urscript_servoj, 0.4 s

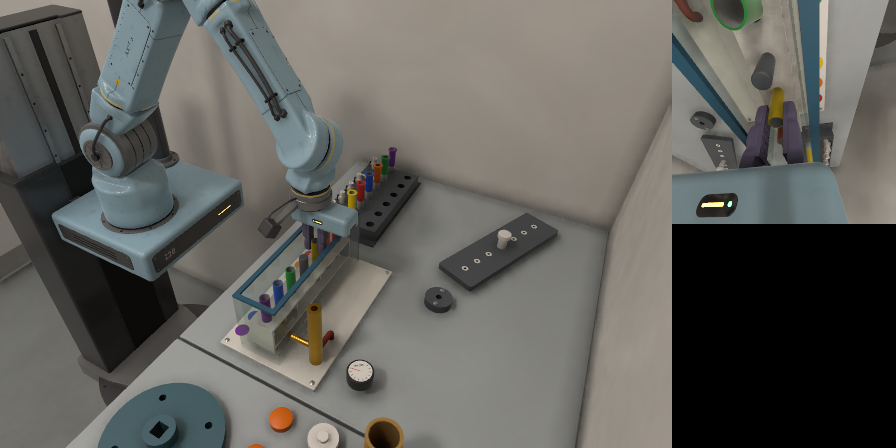R joints -8 28 -11 112 -6 48 -110, 522 -10 933, 0 -1 -100, -100 0 0, 15. Torso joints 492. Camera 857 -538 1464, -38 69 -62, 88 48 0
servoj([-0.1337, 0.4875, -0.1981, 1.9476, -0.0973, 0.8357, -1.9210])
rq_move(202)
set_torso([0.492])

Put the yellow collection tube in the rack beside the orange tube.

servoj([-0.1319, 0.4902, -0.1969, 1.9467, -0.0958, 0.8339, -1.9213])
rq_move(148)
